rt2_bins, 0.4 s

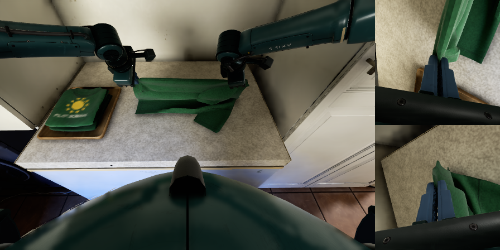R 582 -190 1023, 45 -42 -79, -87 0 -50, 4. L 585 190 1024, 51 2 -86, -86 1 -51, 4. Base. Head 0 52. Camera 105 0 1371, 62 0 -79, 0 -100 0

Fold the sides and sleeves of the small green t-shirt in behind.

0 114 128 111 128 123 127 252 115 128 111 128 124 128 255 128 128 128 128 128
